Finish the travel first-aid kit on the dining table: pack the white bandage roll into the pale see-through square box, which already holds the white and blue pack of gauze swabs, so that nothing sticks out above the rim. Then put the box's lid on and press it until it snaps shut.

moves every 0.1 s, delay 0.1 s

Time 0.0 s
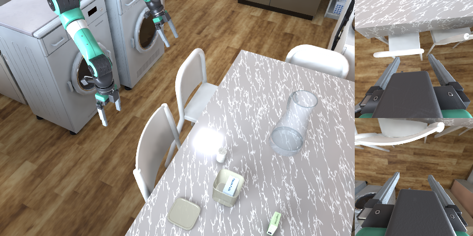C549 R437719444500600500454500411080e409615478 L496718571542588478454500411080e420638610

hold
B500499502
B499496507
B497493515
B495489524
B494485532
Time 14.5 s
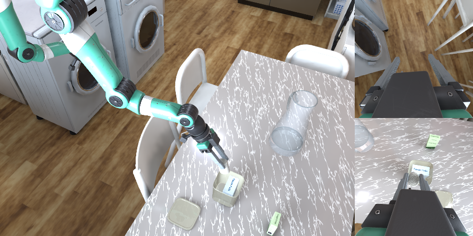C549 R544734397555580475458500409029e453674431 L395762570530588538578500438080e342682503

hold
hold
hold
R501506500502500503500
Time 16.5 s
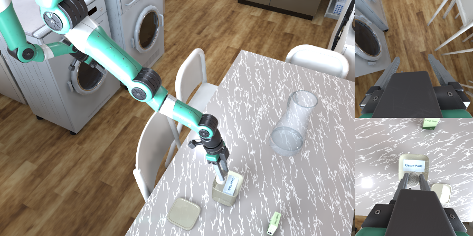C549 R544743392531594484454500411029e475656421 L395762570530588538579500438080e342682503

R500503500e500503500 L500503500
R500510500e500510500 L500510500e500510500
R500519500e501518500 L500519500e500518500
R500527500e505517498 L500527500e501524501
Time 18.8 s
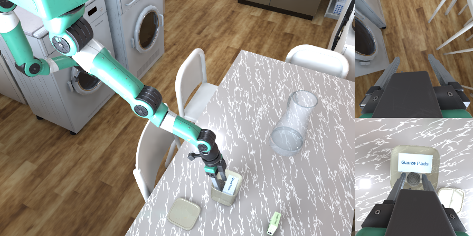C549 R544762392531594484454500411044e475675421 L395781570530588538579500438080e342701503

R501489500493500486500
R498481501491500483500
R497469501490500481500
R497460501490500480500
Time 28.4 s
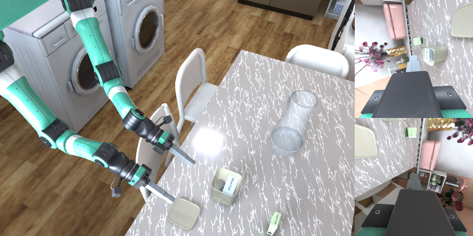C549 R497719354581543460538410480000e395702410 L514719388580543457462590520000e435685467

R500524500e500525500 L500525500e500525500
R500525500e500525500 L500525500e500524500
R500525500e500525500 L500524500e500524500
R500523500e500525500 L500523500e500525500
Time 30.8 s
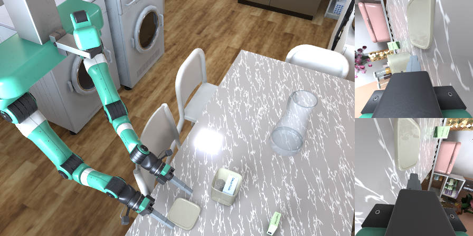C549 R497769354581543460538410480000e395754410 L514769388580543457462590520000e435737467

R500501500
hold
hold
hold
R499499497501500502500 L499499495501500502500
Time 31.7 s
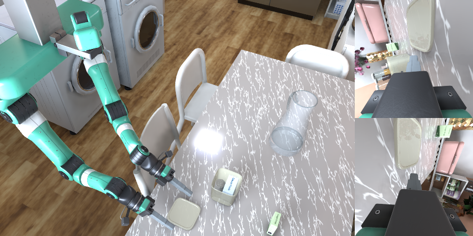C549 R496769353579547461541412478000e396753408 L514769386578546458459589521000e436734465

R503507507501500502500 L496507494
R504502508 L496502492
R504501507 L496501493
R503500505
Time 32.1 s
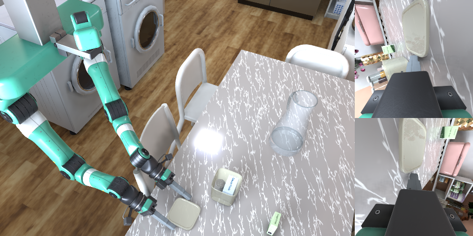C549 R497772355578550462544414477000e398752409 L513772384576550459455586523000e437729462

L498500497
R501500503501500500500 L498500497500501500500
hold
R502500503
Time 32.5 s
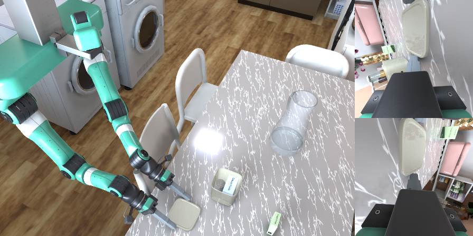C549 R498772355577550461545414477000e398752409 L513772383576551460455586523000e437727460

hold
R503498503 L498498497
R506487505499499497500 L502486499498501498500
R511473508498498495500 L507472502497501495500
R515461511497498493500 L511461505496500493500
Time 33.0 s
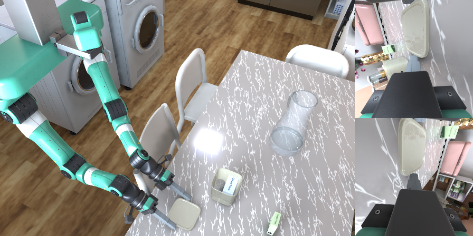C549 R498771356577550460544413476000e398752409 L513771384577550460456587523000e437728461

R519455513497498492500 L515456508496500492500
R523454515497498492500 L519453510495500492500
R528454518497498492500 L524453513496501493500
R534456521498498493500 L529456516496500494500
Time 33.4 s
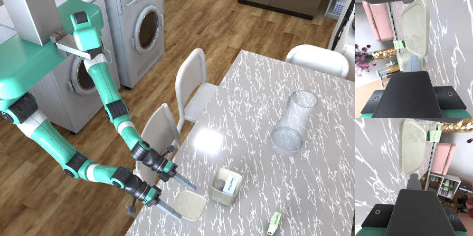C549 R504757359581542459537409481000e402750410 L518756387581541459463591519000e437733465

R539459524498498494500 L534459519497500495500
R543464526 L538464521
R544469527499498497500 L541469522498500498500
R545474528 L541474522498500498500
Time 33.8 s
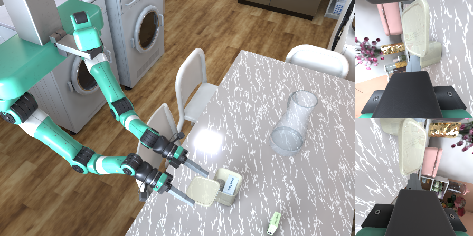C549 R516742366584535459531406484000e411743411 L530742394584535458469594516000e443732468

R543478527500497498500 L540479522
R541482526 L537483521
R536485524500498499500 L533486519
R524490517 L522490512
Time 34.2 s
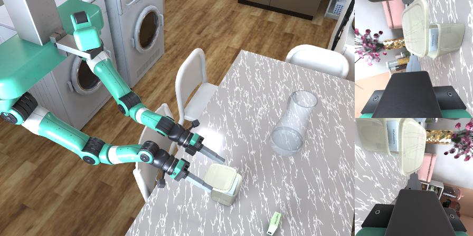C549 R533733375585533460529406485000e424728415 L547733403585533458470594515000e453726472

R512495510
hold
hold
hold
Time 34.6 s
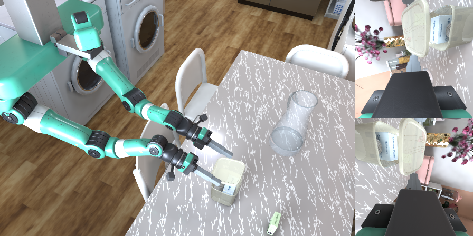C549 R537732377585533460529406485000e426725416 L551732406585533458470594514000e455724472

L499501498
R501505503e500506500 L498505498e499507500
R501513503e500514500 L498514498e499515500
R501523503e500523500 L498522498e499523500
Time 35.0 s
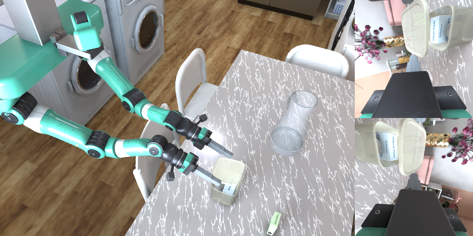C549 R537732378585533460529406485000e426725416 L551732406585533458470594514000e455725472

R501526503e500526500 L498527498e499526500
R501525503e500526500 L498525497e499526499
R501519503e500521500 L499520497e499521499
hold
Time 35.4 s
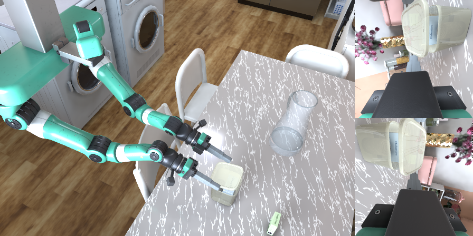C549 R537741378585533460529406485000e426734416 L551741406585533459470594514000e455733472

hold
hold
L498500498
hold
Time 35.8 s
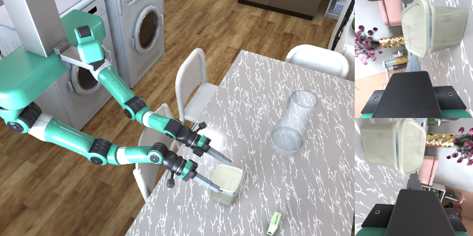C549 R537743378585533460529406486000e426737416 L551743406585533459470594514000e455736472

hold
hold
R502505503 L499504498
R502508504 L499508498
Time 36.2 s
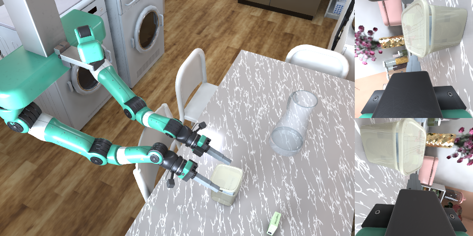C549 R537743378585533460529406485000e426737416 L551743406585533459470594514000e455736472

R502510504 L499510498
R502508503 L500509497
R504505501 L501505496
R506502500 L503502495
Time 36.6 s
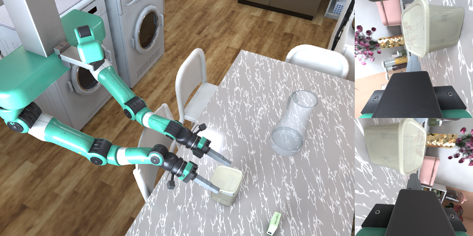C549 R537746378585533460529406485000e426737416 L551746406585533459470594515000e455737473

R507500500 L503500495
R506500501 L503500495
R505502502502499504500 L502502496501501504500
R504503502504499507500 L501504496503501508500
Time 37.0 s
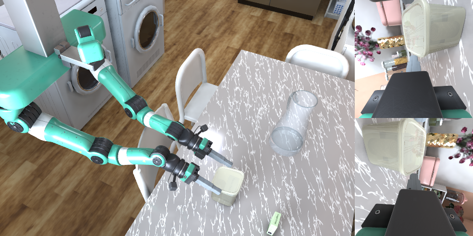C549 R539747377585533460530406485000e427735415 L553747405585533459470594515000e456734472

R503504502505499510500 L500505496504501510500
R502505502505499510500 L499505496505501510500
R501505503505499509500 L498505497504501509500
R501504503505499508500 L498504498503501508500
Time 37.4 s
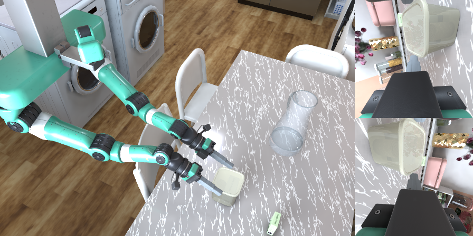C549 R540748377581545462540410481000e430728414 L554749405580545461460589519000e459727470

R501502503 L498502498502501506500
R501501503
hold
hold
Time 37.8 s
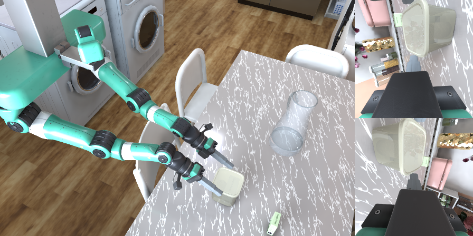C549 R540749377578550463545413478000e432722413 L554749405578551462455586522000e460721469

R500499500 L500500500
R500497497 L502497502
R501492496501498500500 L504493502499501501500
R503489497502497500500 L504489499498503501500
R506490503503494499500 L502490493497505501500
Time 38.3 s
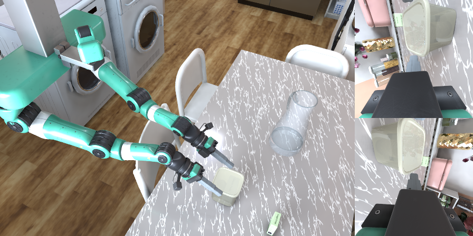C549 R540748376579550464545414478000e432721413 L554748406577551461454586522000e461720470

R508494508503493498500 L498494488497507501500
R508500511503494498500 L496500487497506501500
R506504510502496499500 L495505489498504501500
R503508507 L497508493
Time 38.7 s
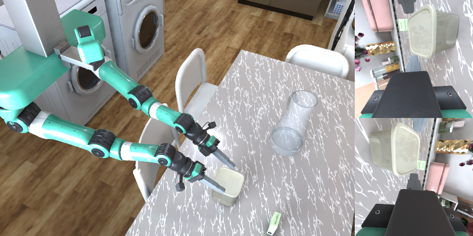C549 R542746378582550472545414478000e433717411 L554746402573550455454586522000e462717470

R500511504 L498510497
R499511502 L498511500
R497512502 L497512501
R497512502
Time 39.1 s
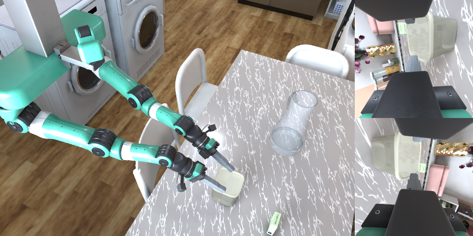C549 R543748379583549473545413478000e433717411 L553748400573549453455587521000e462717470

L496511502
hold
hold
L496510502501501503500
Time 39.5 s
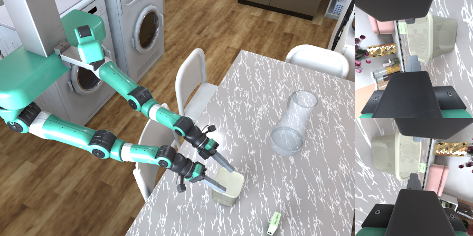C549 R543748379583548473544413479000e432719411 L553748400574548452456587521000e462719470

hold
hold
hold
R497502502 L497502502
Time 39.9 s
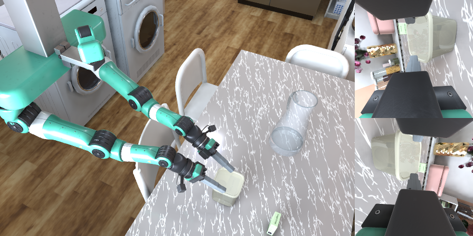C549 R543748379583548473544413479000e432719411 L553748400573548452456587521000e462719470

R498495500 L499495502501500501500
R497493491498503499500 L506493509501497497500
R497494481494506495500 L513494515500493492500
R497502482493508495500 L513503514501492492500
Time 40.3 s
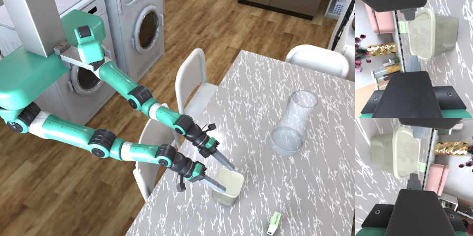C549 R543746377583547470542412479000e432719411 L555746403576546455458588520000e462720471

R499509491495506497500 L506509507501494495500
R501510501498504499500 L499510498
R503506506 L497505494
R503498506 L497498494500499500500
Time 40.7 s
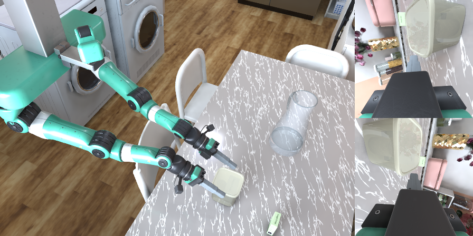C549 R542749375582543463539410481000e432720412 L556749404580543459461590519000e461720470

R502494503 L499494497
R501495502 L499495497500500500500
hold
R501499502500499500500 L499499498
